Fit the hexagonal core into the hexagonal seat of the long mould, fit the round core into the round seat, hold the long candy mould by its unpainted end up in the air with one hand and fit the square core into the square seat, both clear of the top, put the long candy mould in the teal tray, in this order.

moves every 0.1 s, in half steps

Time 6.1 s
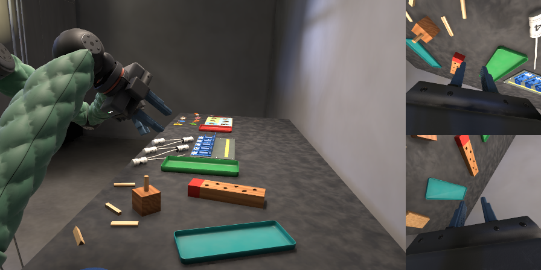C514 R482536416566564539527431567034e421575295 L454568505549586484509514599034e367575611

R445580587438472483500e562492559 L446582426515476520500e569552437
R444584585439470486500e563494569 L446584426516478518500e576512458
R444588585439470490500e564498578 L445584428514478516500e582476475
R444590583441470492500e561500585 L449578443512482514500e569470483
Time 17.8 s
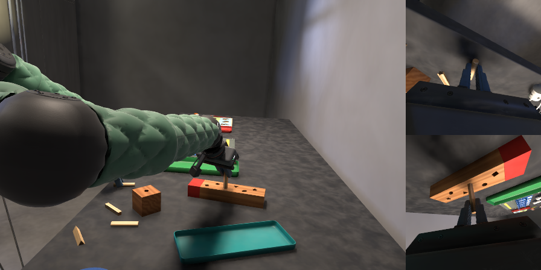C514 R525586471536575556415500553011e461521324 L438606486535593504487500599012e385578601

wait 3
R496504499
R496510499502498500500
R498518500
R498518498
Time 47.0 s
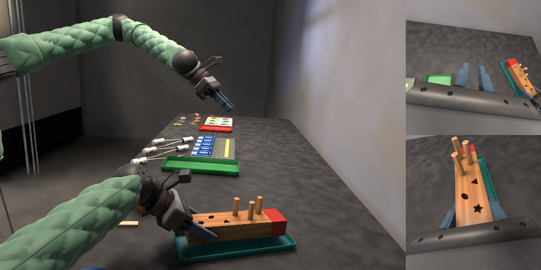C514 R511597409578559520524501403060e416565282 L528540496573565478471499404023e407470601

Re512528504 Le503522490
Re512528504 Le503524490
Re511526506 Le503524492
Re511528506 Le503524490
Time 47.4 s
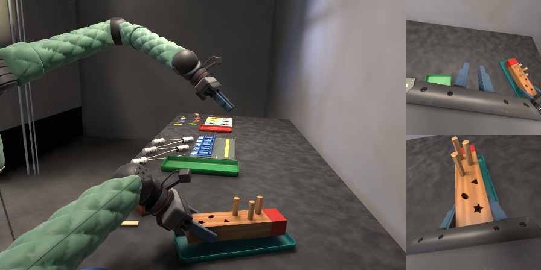C514 R511597409578559520524501403060e418570282 L528540497573565478471500404023e405475600

Re509524505 L496498501e505520491
R498496500e509520505 Le507516491
Re507514507
hold
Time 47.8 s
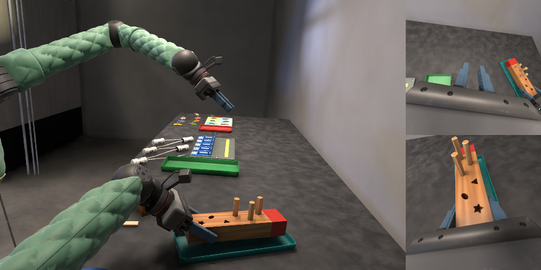C514 R511597409578559520524501403060e419573282 L528540497573565478471500404023e403477600

hold
hold
hold
hold
R498502500
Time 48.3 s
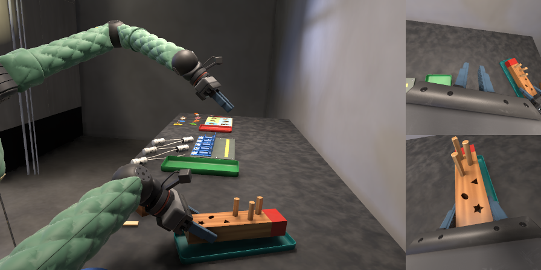C514 R511597409578559520524501403060e419573282 L528540497573565478471500404023e404477600

R498508500501498496500
R498516498501498494500
R499518496
R498516498
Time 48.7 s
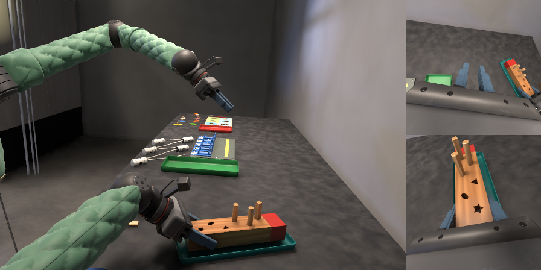C514 R511601408579557521525501403060e417575281 L528540497573565478471500404023e404477600

R498514500
R498510500
R498504500
R498500500
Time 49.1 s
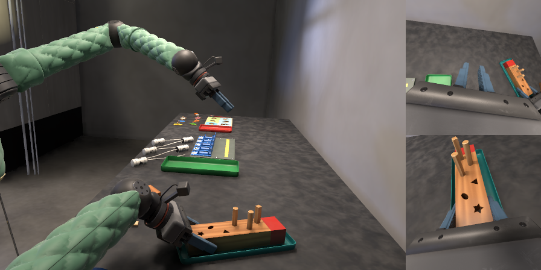C514 R511603408580557521525500403060e416576281 L528540497573565478471500404023e404477600

hold
hold
R498502500500498500513
hold
hold
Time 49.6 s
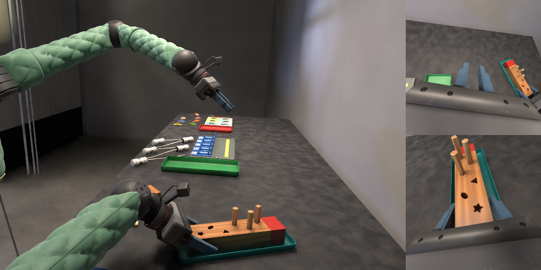C514 R511604408579557522526500403073e416576281 L528540497573565478471499404023e404477600

R500498502500500500500
R496488501
R492474499
R490458497
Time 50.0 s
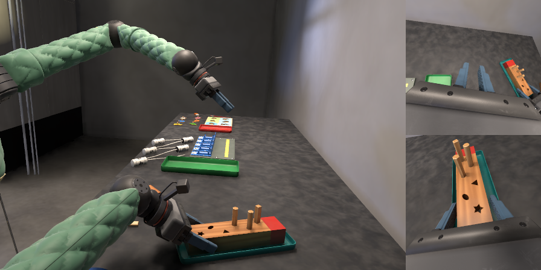C514 R511601408579557521526500403073e416576281 L528540497573565478471500404023e404477600

R486442498
R480428497e512472498
R478416495e513464494
R475410494e513464496
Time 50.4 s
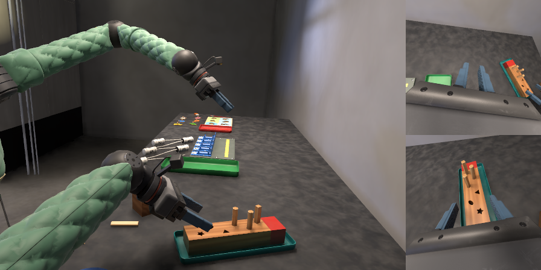C514 R507586407579557521526500403073e417569279 L528540497573565478471500404023e404477600

R473408494e511464495
R477418495e510468497
R482438496
R490466499
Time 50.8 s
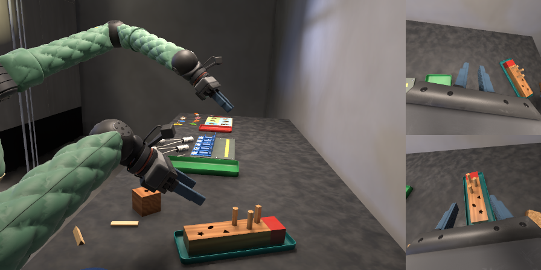C514 R503572406579557521526500403073e418562277 L528540497573565478471500404023e404477600

R494484501
hold
hold
hold
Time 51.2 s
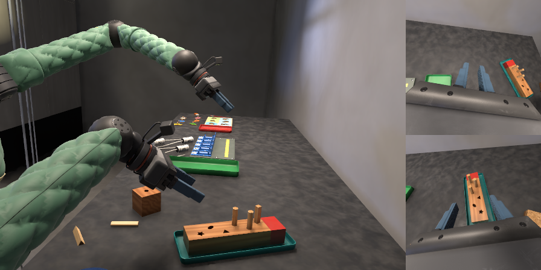C514 R502570406579557521526500403073e419562277 L528540497573565478471500404023e404477600

hold
hold
hold
hold
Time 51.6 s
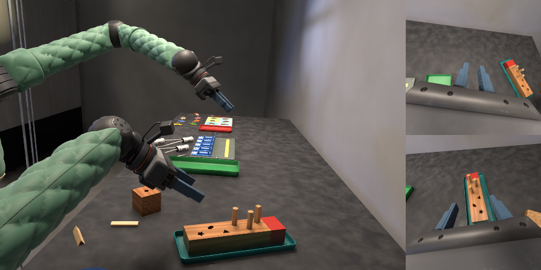C514 R502570406579557521526500403073e419562277 L528540497573565478471500404023e404477600

done
